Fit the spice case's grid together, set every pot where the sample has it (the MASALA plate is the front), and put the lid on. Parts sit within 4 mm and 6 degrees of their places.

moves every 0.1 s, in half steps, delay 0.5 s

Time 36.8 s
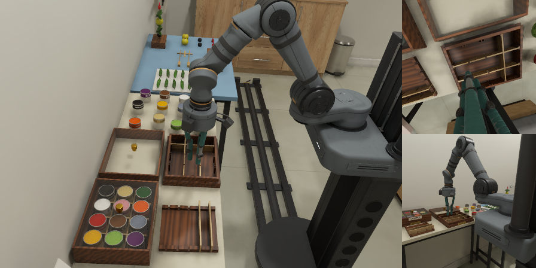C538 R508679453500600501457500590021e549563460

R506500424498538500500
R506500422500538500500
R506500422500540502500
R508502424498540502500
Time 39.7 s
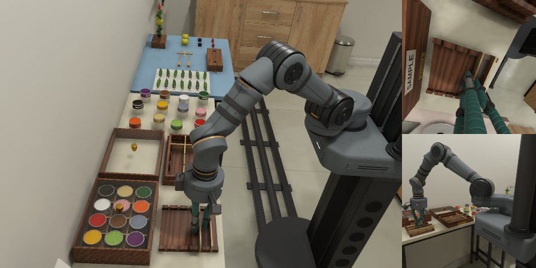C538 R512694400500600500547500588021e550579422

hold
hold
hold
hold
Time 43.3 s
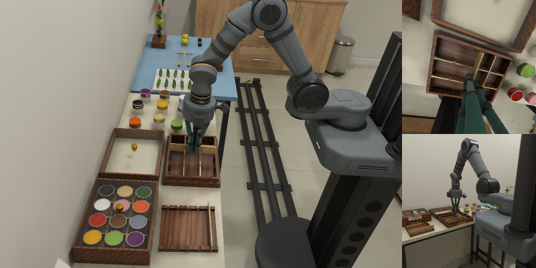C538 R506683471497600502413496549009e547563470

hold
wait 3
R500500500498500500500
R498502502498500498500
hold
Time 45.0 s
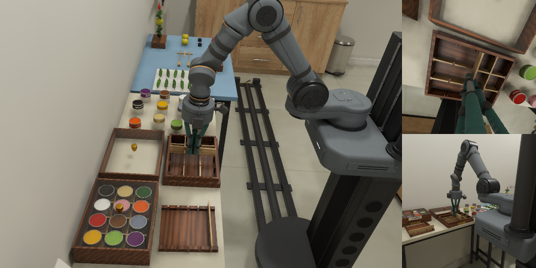C538 R506686471497600500413497549009e545565471

R498504498502500500500
R498504498
R500506500502500500500
R500510500
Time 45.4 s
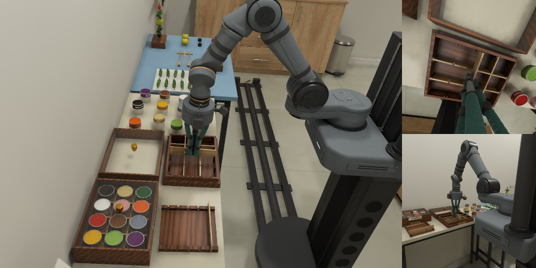C538 R506687471497600500413498549009e544565471

R500512500
R498510500
R498508500502500498500
R498506500
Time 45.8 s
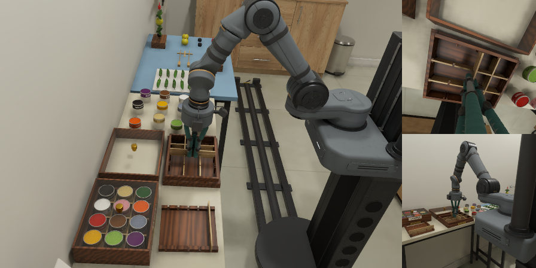C538 R506688471497600501413497549008e543566471

R498506500
R498508500500500498500
R498508500
R498508500500500498500
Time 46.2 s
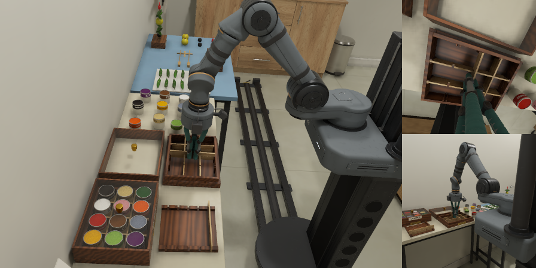C538 R506691471497600501413497549008e541567470

R498506500500500498500
R500506500
hold
hold
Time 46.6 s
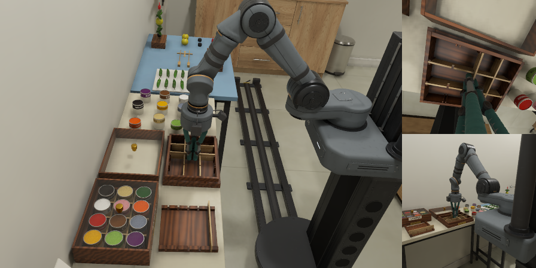C538 R506692471499600502413498549008e540569470

hold
R500500500500500498510
R500500500500500498509
hold
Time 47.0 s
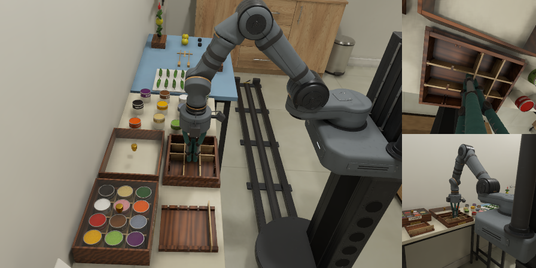C538 R506693471500600502413499549008e539570470

R500500500
hold
hold
hold
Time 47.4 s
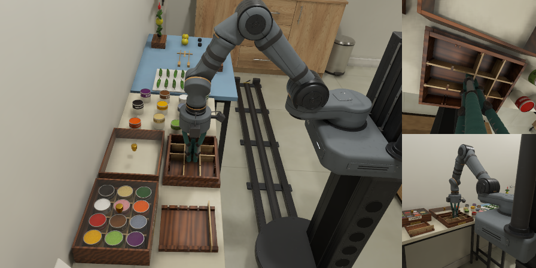C538 R506693471501600502413500549013e539570470

hold
hold
R500476500
R500452498500504500503
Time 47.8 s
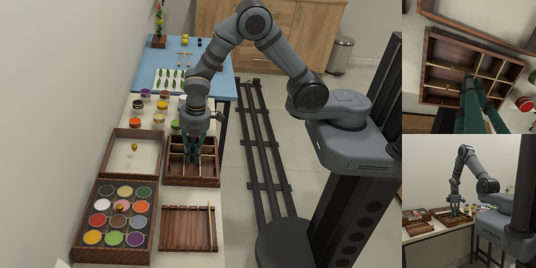C538 R506694471501600502413500549018e538570470

R504444484500518502500
R508452468500532500500
R510466452500538500500
R510480442500538500500
R514490438500538500500
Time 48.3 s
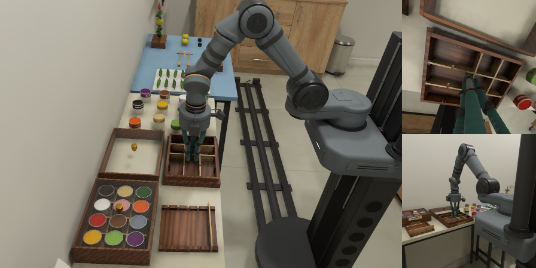C538 R505690471501600502413500550018e540569470

R514494436500538500500
R512496436500538500500
R512498436500538500500
R512500436500538500500
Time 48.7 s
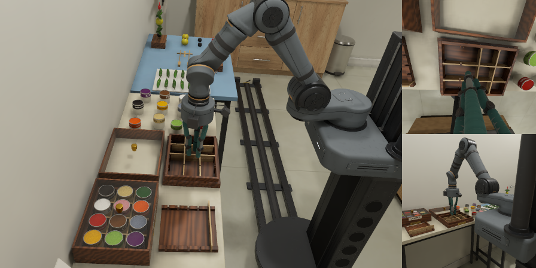C538 R507681463501600502427499568021e547563466

R512502436498538502500
R512502434498538502500
R514500436498538500500
R514500436500538500500
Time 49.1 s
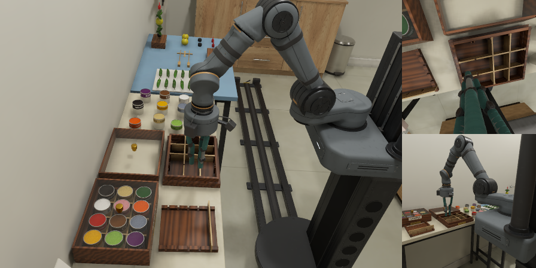C538 R510679449501600502450499586021e550563457

R512500436500538502500
R512500434498538502500
R512500436498538502500
R514500436498538500500
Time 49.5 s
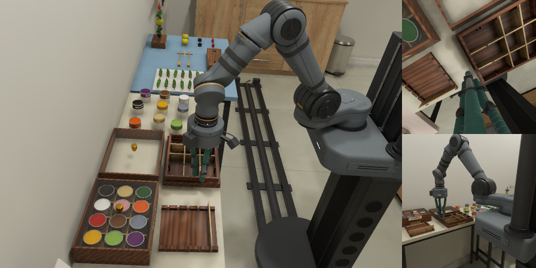C538 R512679434501600501477499597021e552563447

R512502436498538500500
R512504436498538502500
R512508438498538502500
R510514452498532500500
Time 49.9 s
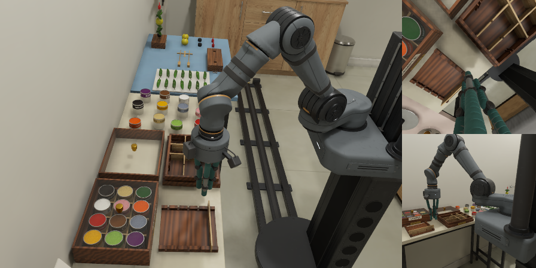C538 R515679420501600501506499600021e555565438

R506520468500522500500
R502514484
R500504496498504502500
hold
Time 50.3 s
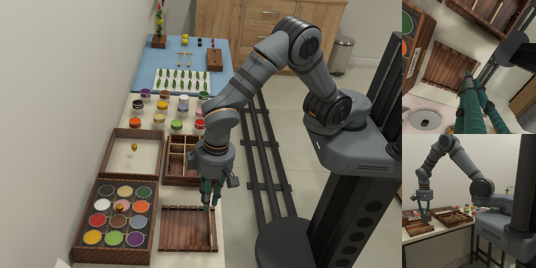C538 R518680406500600500534500594021e557567429

R500498502500500500500
hold
hold
hold
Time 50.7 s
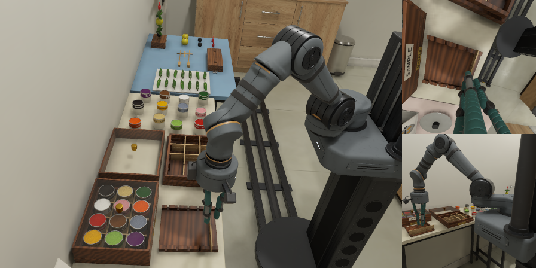C538 R519683400500600501547499588021e558570423

R498516498500498500500
R498532498
R500540498500498500500
R500538500
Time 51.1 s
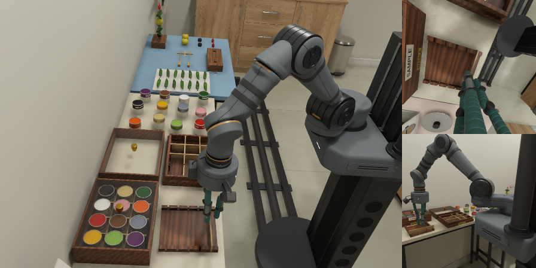C538 R519683400500600500547500588021e558570424

R500530500
R500522500
R500512500
hold
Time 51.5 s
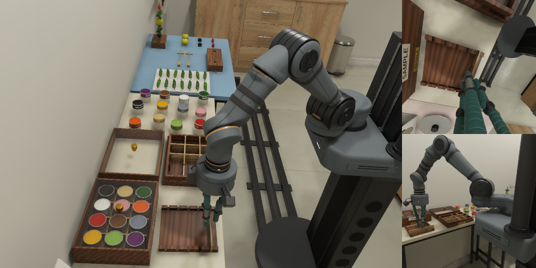C538 R519688400500600500546500589021e556572423

hold
R500500500500500500479
hold
hold
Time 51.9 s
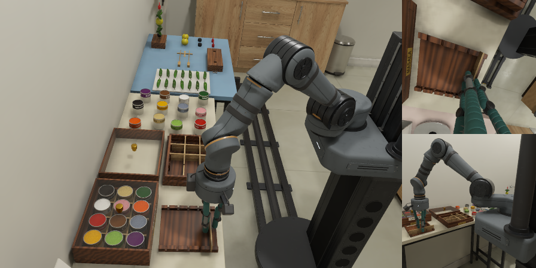C538 R519694400500600500546500589021e554576421

hold
hold
hold
hold
hold
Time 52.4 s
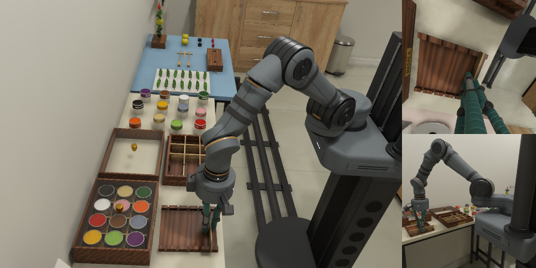C538 R519694400500600500546500589012e553576421

hold
hold
R500480500500496500500
R500460502500492500500
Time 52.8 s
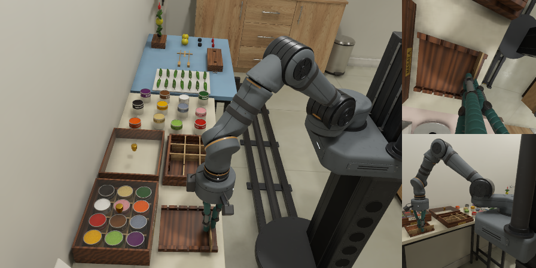C538 R519694400500600500546500589009e553576421

R498452512500480500500
R496454522500468500500
R492464534500464500500
R490474544502464500500
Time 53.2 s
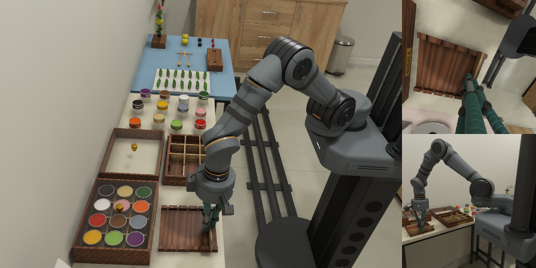C538 R519694400500600500546500589009e553576421

R490482550502464500500
R488488552502464500500
R488494552502462500500
R488498552502462500500
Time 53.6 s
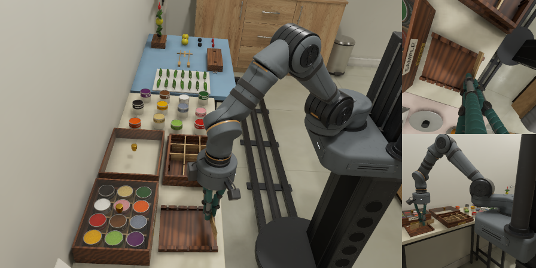C538 R518683403499600500529501596009e557570425

R488500552502464500500
R488500552502464500500
R488500552502464500500
R488500552502464500500e494496528
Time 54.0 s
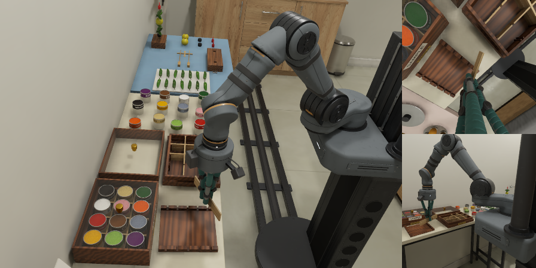C538 R516680414498600500502500600009e557566433

R488500554502462500500e494496530
R490500552502462500500e492496532
R488500552502464500500
R486500552502464500500
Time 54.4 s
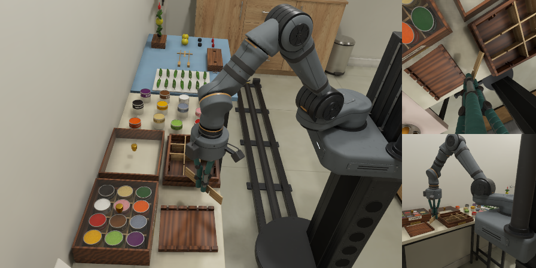C538 R513680426498600501474499596009e555564440

R488502552502462500500
R488502554502462500500
R488504554502464500500
R488508550502466500500
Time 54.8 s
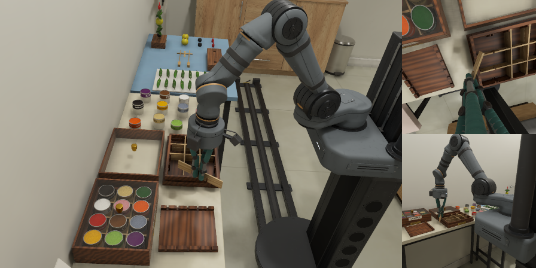C538 R511680437498600501448498585009e553563447

R490514540502468500500
R494518530502474500500
R496514516500486502500
hold
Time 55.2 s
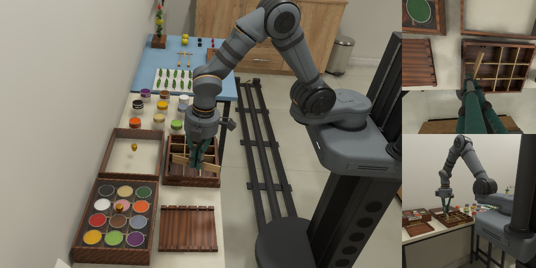C538 R508680449497600501426497567009e551563455

R500504500
hold
hold
R500500500
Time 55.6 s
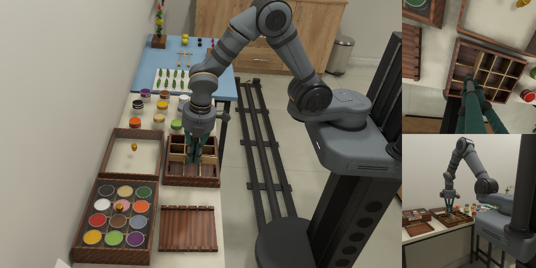C538 R506683457497600501413497550009e547564461

hold
hold
hold
hold
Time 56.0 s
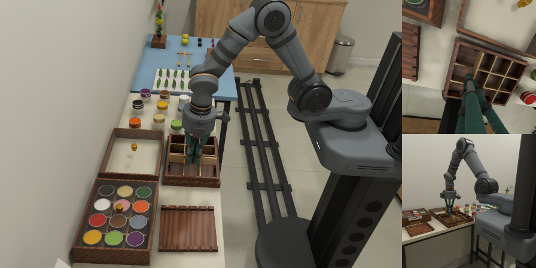C538 R506684457496600501413496549009e547564462

hold
R498502500
R498504500502500500500
R498506500
R498508500
R500510500
R500510500
R502506500498500500500
R502504500
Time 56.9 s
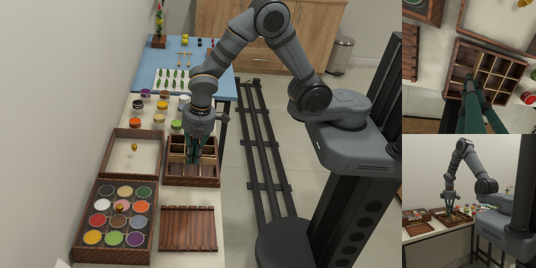C538 R506685457496600502413496549008e546564461

R502506500
R500510500
R500512500498500496500
R498514500
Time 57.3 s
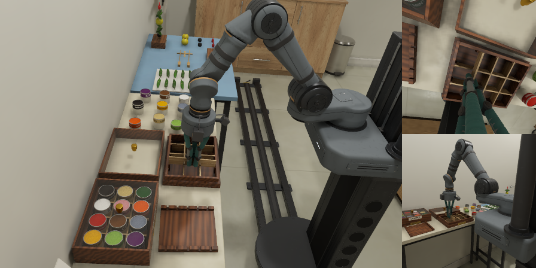C538 R506687457496600502413496549008e545565461

R498516500
R498500500500500500500
R498494500
R500496500500500498500
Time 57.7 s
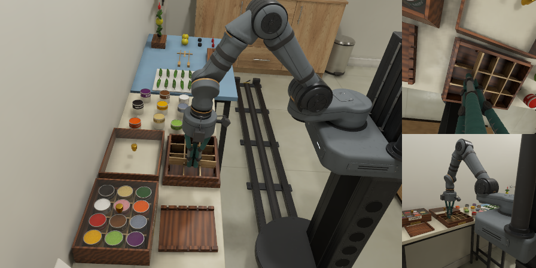C538 R506688457495600501413495549008e545566461

hold
hold
hold
R500490500
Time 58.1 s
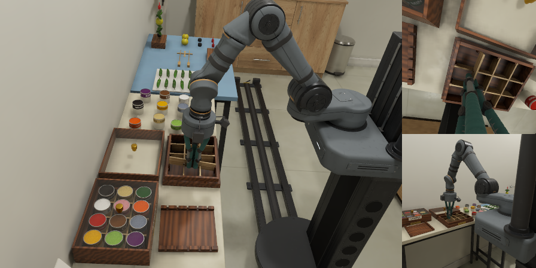C538 R506688457495600500413496549008e544566462

R500478502
R500476502
R500480500
R500490500500500498500
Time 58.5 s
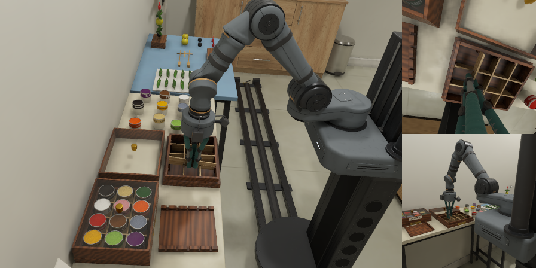C538 R506688457496600500413497549008e544566462

R500496500
hold
hold
R500500500502500494500
